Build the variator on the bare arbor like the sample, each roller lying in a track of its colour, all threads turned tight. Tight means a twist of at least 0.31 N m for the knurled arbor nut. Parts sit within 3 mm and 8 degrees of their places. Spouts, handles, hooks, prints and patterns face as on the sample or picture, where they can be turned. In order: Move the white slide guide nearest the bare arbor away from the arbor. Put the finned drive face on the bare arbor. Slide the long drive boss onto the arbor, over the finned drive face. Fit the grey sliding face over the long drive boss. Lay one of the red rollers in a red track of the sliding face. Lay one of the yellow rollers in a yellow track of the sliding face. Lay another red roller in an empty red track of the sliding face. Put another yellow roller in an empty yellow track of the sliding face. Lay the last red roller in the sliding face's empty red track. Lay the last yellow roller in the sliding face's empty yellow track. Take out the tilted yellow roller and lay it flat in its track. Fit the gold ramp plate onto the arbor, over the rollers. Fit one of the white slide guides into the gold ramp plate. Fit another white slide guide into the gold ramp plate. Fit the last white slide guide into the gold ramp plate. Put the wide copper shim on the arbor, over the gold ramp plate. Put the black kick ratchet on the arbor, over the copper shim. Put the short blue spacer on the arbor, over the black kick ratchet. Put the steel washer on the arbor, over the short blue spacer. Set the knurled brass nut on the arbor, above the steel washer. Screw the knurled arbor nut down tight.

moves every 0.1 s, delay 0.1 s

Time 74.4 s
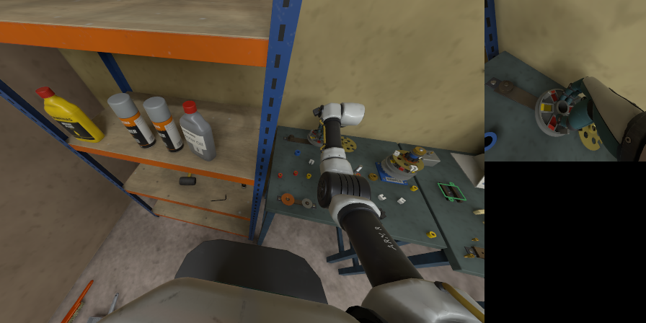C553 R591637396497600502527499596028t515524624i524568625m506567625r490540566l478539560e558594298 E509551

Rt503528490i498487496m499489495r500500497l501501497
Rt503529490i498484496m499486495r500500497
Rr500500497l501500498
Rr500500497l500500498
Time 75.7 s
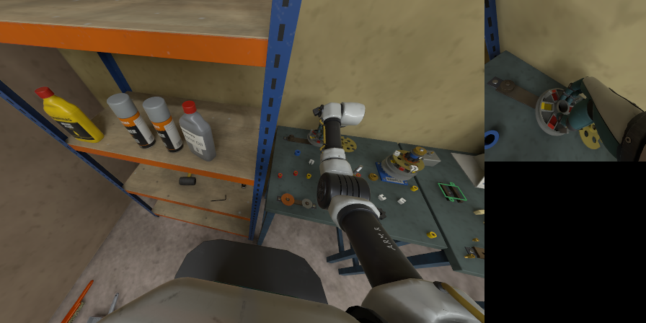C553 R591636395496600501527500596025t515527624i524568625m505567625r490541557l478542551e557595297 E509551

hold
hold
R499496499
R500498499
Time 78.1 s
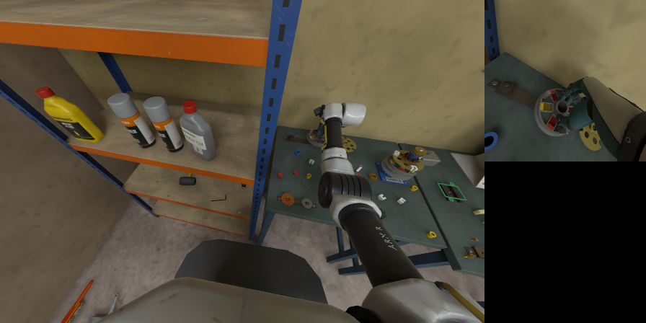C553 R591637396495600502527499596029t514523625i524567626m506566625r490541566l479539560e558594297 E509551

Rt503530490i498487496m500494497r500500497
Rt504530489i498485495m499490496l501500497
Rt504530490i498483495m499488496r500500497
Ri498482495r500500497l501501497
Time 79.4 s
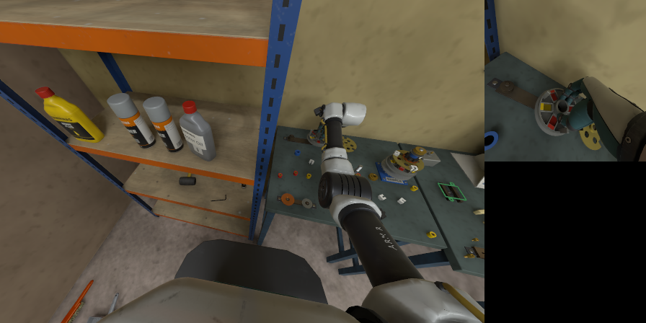C553 R591637395494600501527500596025t514527624i524567626m506566624r490541557l479541552e558594297 E509551

R499493499
Rt505529489i497482494r500501499l500501499
hold
hold
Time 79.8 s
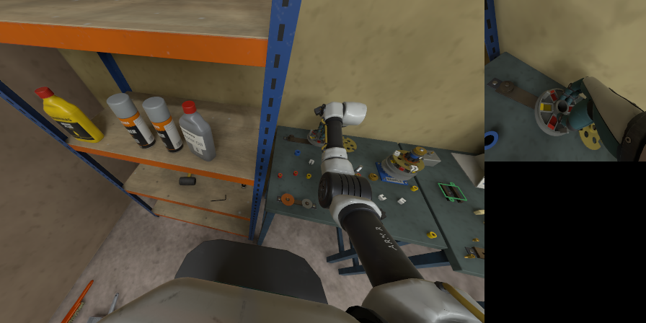C553 R591636395494600501527500596025t514527624i524568626m506566624r490542556l478541551e558594297 E509551

R499492499
R499490499
R499489499
R499490498
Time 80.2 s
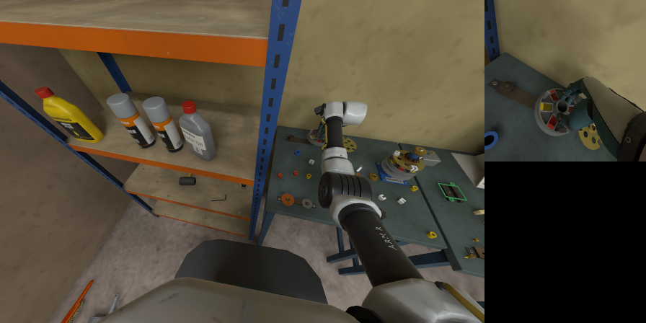C553 R591635395495600501527500596025t514527624i524568626m506566624r490543556l478542551e558594297 E509551

R499490498
hold
hold
hold
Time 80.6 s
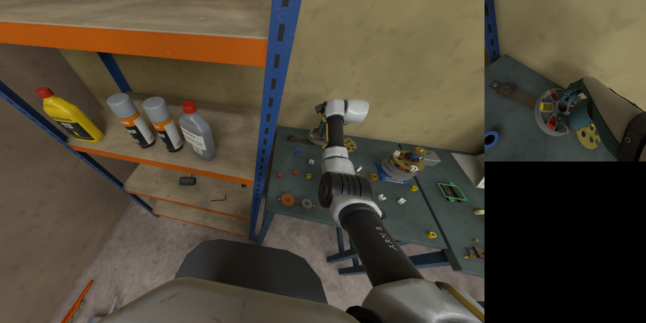C553 R591633395495600501527500596025t514527624i524568626m506566624r490543556l478542551e558594297 E509551

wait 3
R498495498
hold
R498495498
hold
R499495498
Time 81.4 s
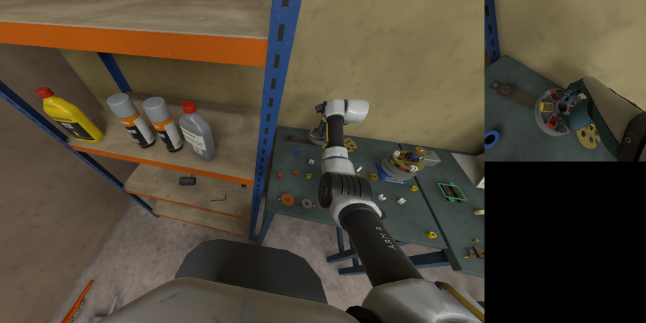C553 R591633395495600501527500596025t514527624i524568626m506566624r490543556l478542551e558594297 E509551

hold
R499493498
R499490499
R499487499
R499485499
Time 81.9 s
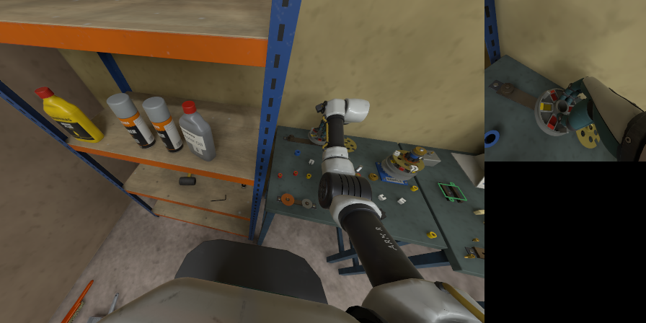C553 R591632395495600501527500596025t514527624i524568626m506566624r490543556l478542551e558594297 E509551

R499483496500499500500
R500479493500498501500
R503472485500495503500
R506466475500492506500
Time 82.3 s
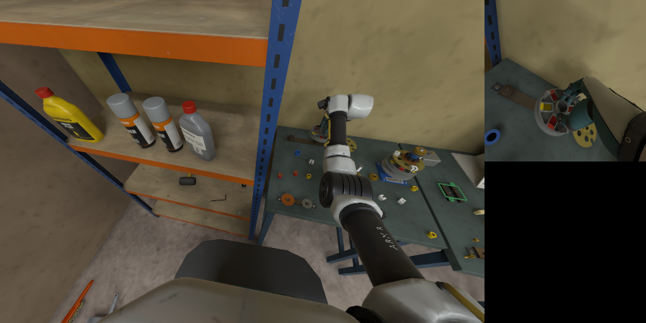C553 R591628394494600501526500596025t515527624i524568626m506566624r490543556l478542551e559594297 E509551

R510462463501488507500
R512460453501484508500
R511460445501482506500
R508461443501481504500
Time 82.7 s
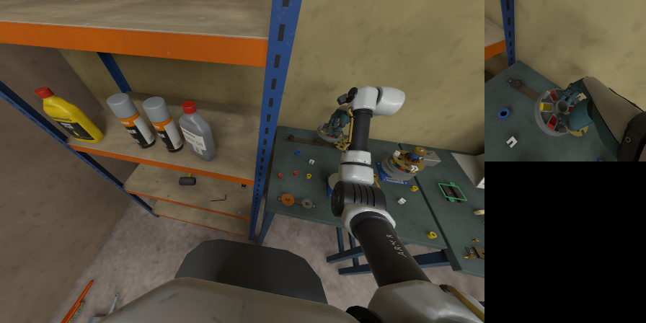C553 R594616382486599501513501599025t515527624i524568626m506566624r490543556l478542551e568599290 E509551

R505464440501481501500
R503466439502482498500
R501470438502483496500
R499474436502483495500
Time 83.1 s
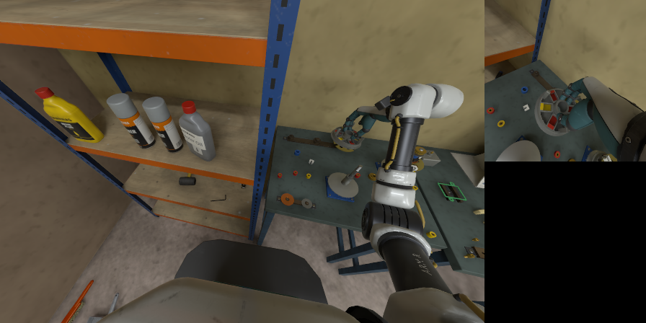C553 R597603361485599500489499599025t515527624i524568626m506566624r490543556l478542551e585602277 E509551

R497482438501483496500
R496490442499484496500
R495499455498488498500
R495506470498492499500i497481494
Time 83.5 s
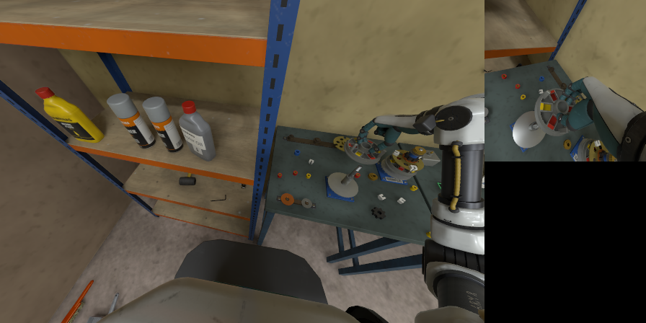C553 R597597339492600499468498595025t515527624i524568626m506566624r490543556l478542551e605598254 E509551

R496507486498496500500
R498503495499498500500
hold
hold
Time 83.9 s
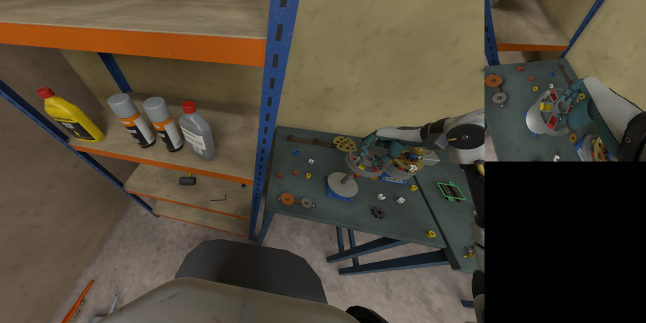C553 R596600331494600497461501592025t515527624i524568626m506566624r490543556l478542551e612592242 E509551

hold
R498504499501499501500
R498513500501498502500
R498525501
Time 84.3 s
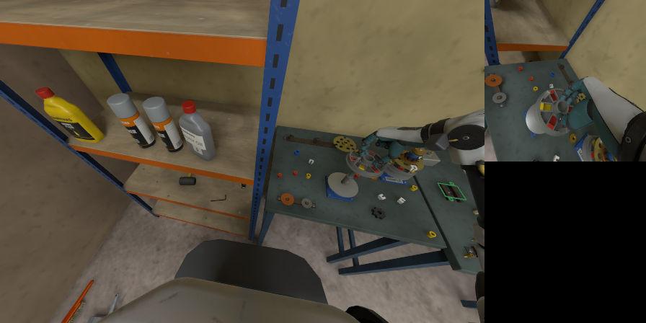C553 R596601331493600497460500592025t515527624i524568626m506566624r490543556l478542551e612592241 E509551

R498530501
R498530500
R498523499
R499511499501500500500
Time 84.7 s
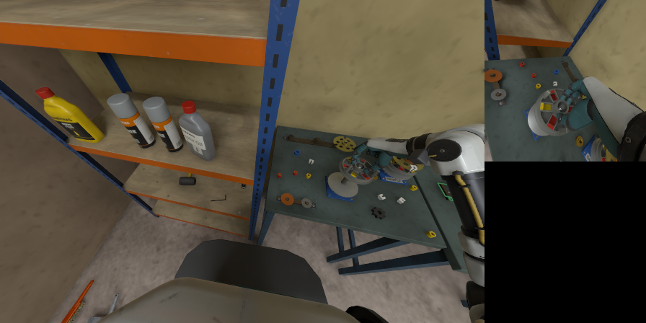C553 R596613331492600497459499591025t515527624i524568626m506566624r490543556l478542551e610597238 E509551

hold
hold
hold
hold
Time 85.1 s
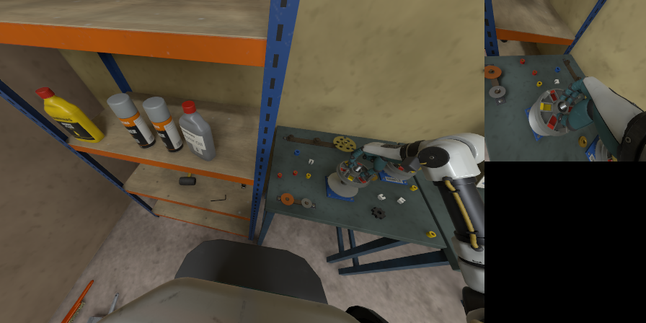C553 R596617331492600498459499591025t515527624i524568626m506566624r490543556l478542551e609598237 E509551

hold
R498496500
hold
R498496500
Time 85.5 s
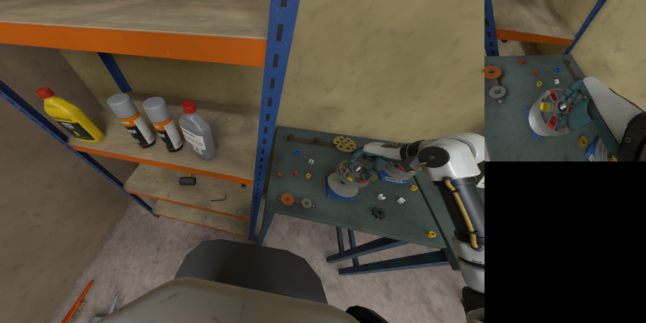C553 R596617331492600498459499591025t515527624i524568626m506566624r490543556l478542551e609598237 E509551

hold
hold
R499499500
R498503500500500501500t504528490i497480493
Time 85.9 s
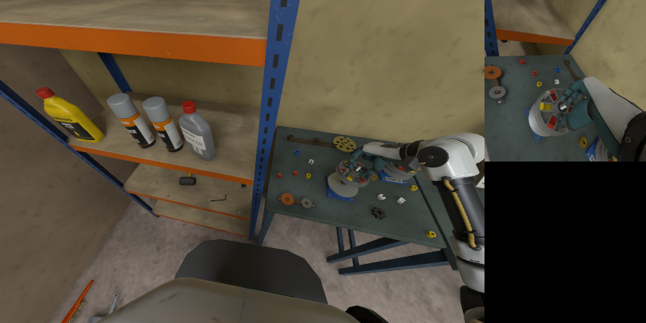C553 R596617331492600498459499591025t515527624i524568626m506566624r490543556l478542551e609599237 E509551

R498509500
R499513499
R499518499
R498520499
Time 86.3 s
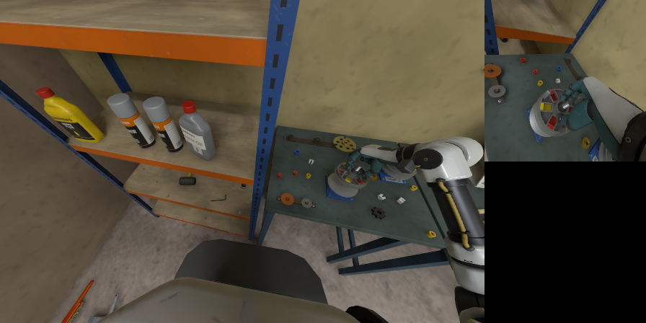C553 R596621332491600498459498591025t515527624i523568626m506566624r490543556l478542551e608601237 E509551

R498517500
R498511500
R498504500
hold
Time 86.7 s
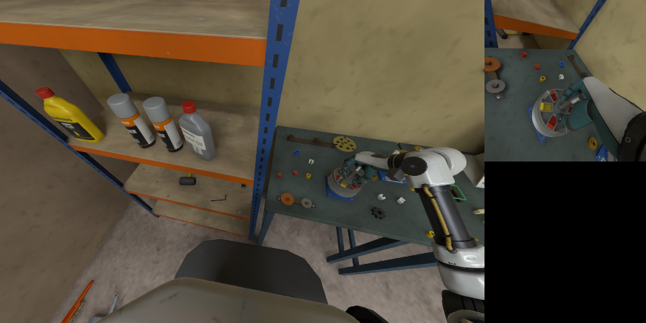C553 R595629331491600498459498591025t515527624i523568626m506566624r490543556l478542551e605605236 E509551

hold
hold
R499498500500500501500t502515496i499490497m500495498
Rt501500500i500499500m500499500
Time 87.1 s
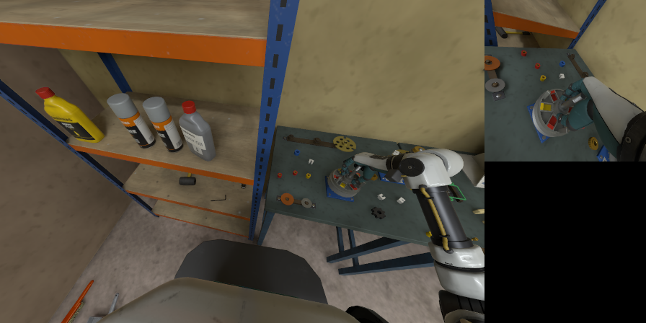C553 R595630332491600498459498591025t515526624i523568626m506566624r490543556l478542551e604605236 E509551

R499497499499500501500t500498500i500502500m500502500
Rt500497500i500504500m500504500
R499493499t500491499i500510499m500511500r500499502l500499501
R499487499500500499500i500508500m500511501r500497503l501497503
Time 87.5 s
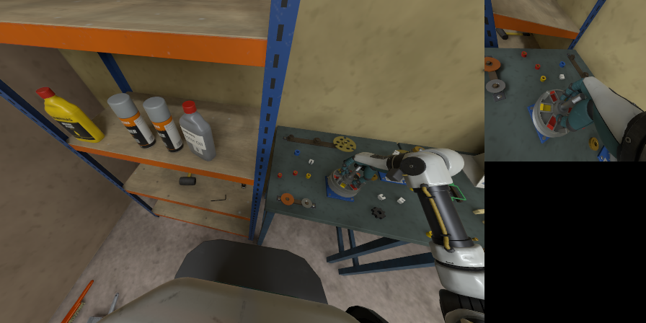C553 R596629332490599497459499591030t514523624i523570626m506568624r490543556l478542551e605605236 E509551

R499481500t500495500i500504500m500506501r500498506l500499504
R499477500501500499500i501500500r500499504l500499503
R499473500t501501501r500500503l500499506
R499469499m501499500r500500502
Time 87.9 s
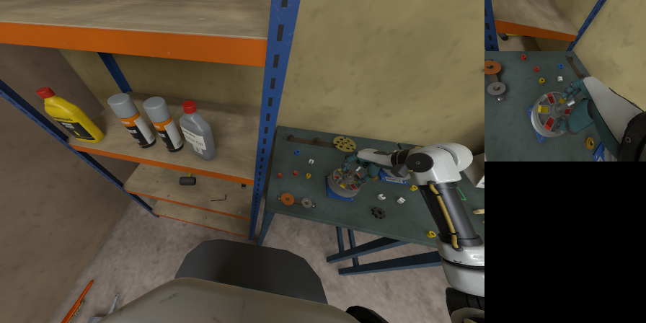C553 R596624332490600497459499591046t514516624i523577626m506577625r490540561l478540554e607602237 E509551

R499473499r500500502l501500504
R499479499r500500502
R498488500r500500502
Rr500500502
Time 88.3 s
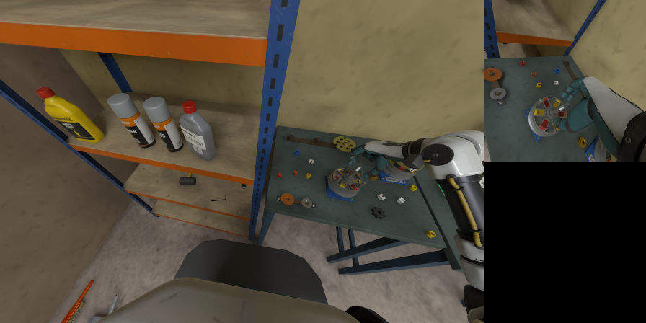C553 R596614332491600498459498591044t515517625i524576625m507576625r490540563l479539559e610597238 E509551

Rr500500502
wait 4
R499499500
hold
hold
hold
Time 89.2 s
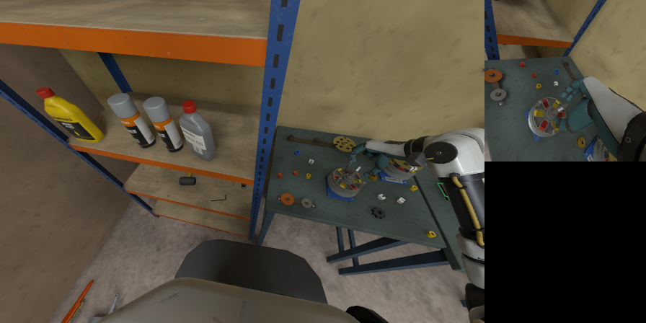C553 R596613332491600498459498591044t515517625i524576625m507576625r490540566l479539560e610597238 E509551

Ri500502501
R499498500t500493501i498509502m499491497
Rt500483501i495519501m498475479
Rt500475499i493524498m499469459
Rt500478497i494520496m501478460
Ri496511497m501492471
